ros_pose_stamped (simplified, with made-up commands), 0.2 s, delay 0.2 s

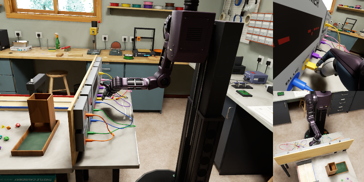R 459 -219 79, 49 -5 -87, 0 -100 6, 0, tips 9 35 103, 13 49 107, 5 37 54, -8 34 49, -18 33 44. Base. Camera 345 947 611, -8 -92 -38, -100 6 6
pose: {position: {x: 0.4590, y: -0.2195, z: 0.0793}, orientation: {x: 0.968, y: 0.008, z: 0.251, w: 0.029}}
gripper: {position: 0.0000}
thumb: {thumb_x: 0.0093, thumb_y: 0.0351, thumb_z: 0.1034}
index: {index_x: 0.0129, index_y: 0.0487, index_z: 0.1067}
middle: {middle_x: 0.0055, middle_y: 0.0366, middle_z: 0.0544}
ring: {ring_x: -0.0082, ring_y: 0.0337, ring_z: 0.0491}
little: {little_x: -0.0178, little_y: 0.0330, little_z: 0.0439}
base: {forward: 0.0000, left: 0.0000, turn_left: 0.000}

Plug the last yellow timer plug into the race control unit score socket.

pose: {position: {x: 0.4619, y: -0.2183, z: 0.0794}, orientation: {x: 0.966, y: 0.015, z: 0.257, w: 0.025}}
thumb: {thumb_x: 0.0140, thumb_y: 0.0480, thumb_z: 0.0986}
index: {index_x: 0.0173, index_y: 0.0283, index_z: 0.0988}
middle: {middle_x: 0.0054, middle_y: 0.0371, middle_z: 0.0535}
ring: {ring_x: -0.0082, ring_y: 0.0355, ring_z: 0.0472}
little: {little_x: -0.0180, little_y: 0.0350, little_z: 0.0426}
base: {forward: 0.0005, left: 0.0001, turn_left: 0.001}
